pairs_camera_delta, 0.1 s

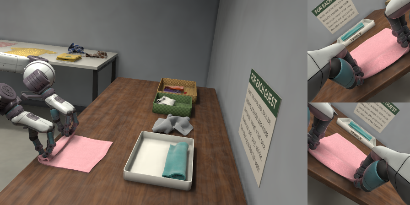R -410 185 1089, 7 95 30, 99 -4 -10, 0, tips 22 45 154, 30 65 156, 5 62 154. L -381 129 1257, 6 95 31, -97 -1 23, 0, tips 21 -44 154, 30 -63 155, 5 -62 153. Base. Camera 1402, 9 -94 -33

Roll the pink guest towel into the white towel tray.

R: position x=+3 y=-6 z=-2 rotation rx=+1.1 ry=-1.4 rz=+4.4 grip=+1 thumb thumb_x=+1 thumb_y=+16 thumb_z=-5 index index_x=-1 index_y=-13 index_z=-5 middle middle_x=+1 middle_y=-4 middle_z=-2 | L: position x=+3 y=-6 z=-2 rotation rx=+0.5 ry=-1.6 rz=+4.6 thumb thumb_x=+2 thumb_y=-18 thumb_z=-5 index index_x=-1 index_y=+9 index_z=-4 middle middle_x=+1 middle_y=+3 middle_z=-1 | base forward=+0 left=+0 turn_left=+0.0
